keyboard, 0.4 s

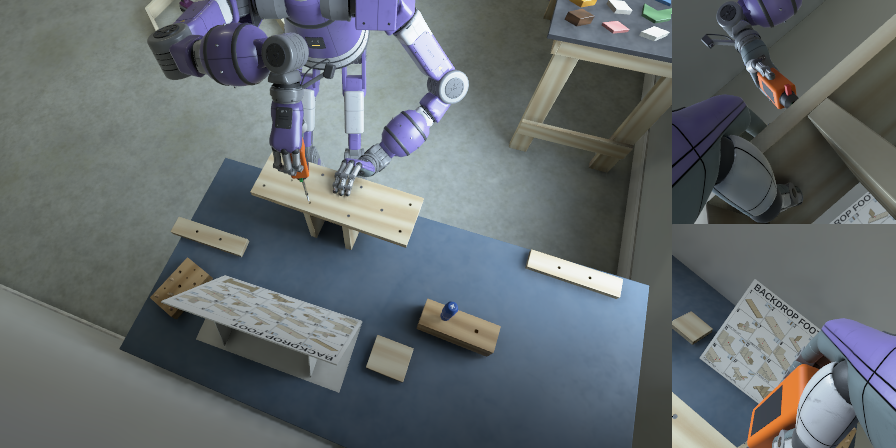R -138 793 516, 5 100 -2, -20 -1 -98, 35, tips 3 18 123, 17 66 124, 5 70 125, -15 69 122. L -69 1023 554, -39 0 -92, 16 98 -7, 12, tips 16 -34 124, 22 -62 125, 4 -59 125, -12 -57 121. Base. Camera 1194, -7 91 41, 100 8 0

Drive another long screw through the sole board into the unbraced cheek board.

R> f5 e1 x15 L> x12
